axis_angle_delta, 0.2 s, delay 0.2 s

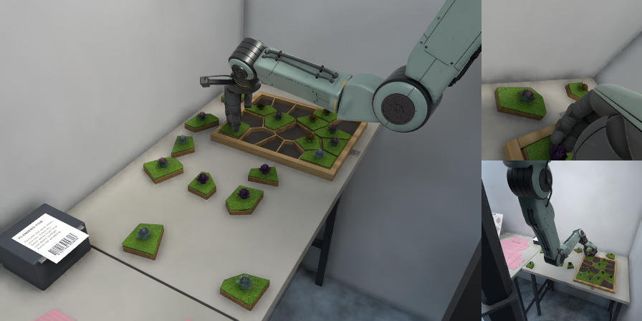R 600 216 50, 0 0 -100, 95 -32 0, 26, tips 19 33 148, 31 77 150, 8 78 150, -14 51 70. Base. Camera -337 622 671, 73 -33 -59, -40 -92 2

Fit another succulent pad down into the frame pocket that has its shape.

position: 0.1 0.0 0.4; rotation: 0.80 -0.26 -0.54 0.1; gripper: 1.1; thumb: 0.1 0.7 -0.1; index: -0.1 -0.2 0.0; middle: -0.1 -0.3 -0.1; ring: 0.0 0.0 0.0
base: 0.0 0.0 0.0
